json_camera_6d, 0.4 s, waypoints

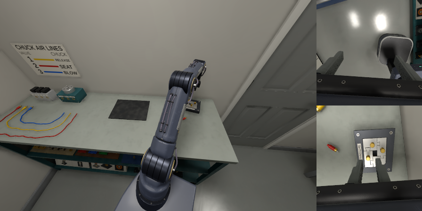R 249 -89 813, 0 71 70, 30 -67 68, 26. L -519 503 66, 0 71 70, 40 -65 65, 110. Base. Head -66 45. Camera 658, 0 -71 -71
{"right": {"position": [0.249, -0.089, 0.813], "rotation": [-0.955, -0.208, 0.211, 0.297, -0.673, 0.678], "gripper": 0.026}, "left": {"position": [-0.519, 0.503, 0.066], "rotation": [-0.915, -0.284, 0.288, 0.404, -0.645, 0.648], "gripper": 0.110}, "base": [0.000, 0.000, 0.000], "head": [-1.154, 0.782]}

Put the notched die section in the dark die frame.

{"done": true}
